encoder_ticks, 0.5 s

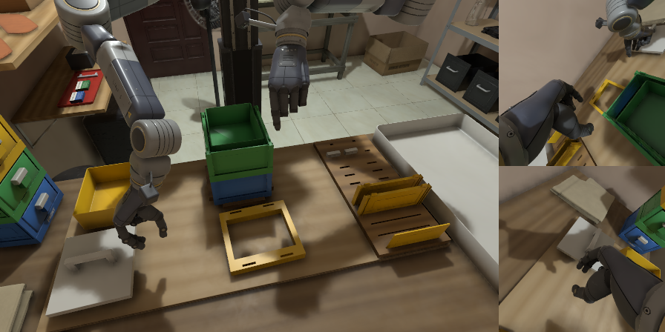R joints 30 80 -114 51 68 -67 122, 630 -326 105, 15 22 -97, 9 -98 -20, 34, tips 15 22 124, 24 71 126, 6 71 126, -10 40 66, -21 39 59. L joints 21 80 -85 101 45 -76 60, 507 -15 288, 7 1 -100, -93 36 -6, 33, tips 15 -13 124, 15 -79 125, 7 -44 75, -10 -40 66, -21 -40 59. Torso joints 704. Base. Camera 980 -164 627, -70 12 -70, 19 98 -2
2395,2954,746,2628,2823,1288,3441,34,15,22,124,24,71,126,6,71,126,-10,40,66,-21,39,59,2285,2963,1077,3193,2565,1180,2727,33,15,-13,124,15,-79,125,7,-44,75,-10,-40,66,-21,-40,59,704,0,0,2048

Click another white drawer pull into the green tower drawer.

2395,2955,746,2628,2824,1287,3441,34,15,22,124,24,71,126,6,71,126,-10,40,66,-22,39,59,2569,2917,989,3250,2710,1431,2307,29,15,-14,124,15,-79,125,7,-44,74,-10,-40,67,-21,-40,59,704,0,0,2048
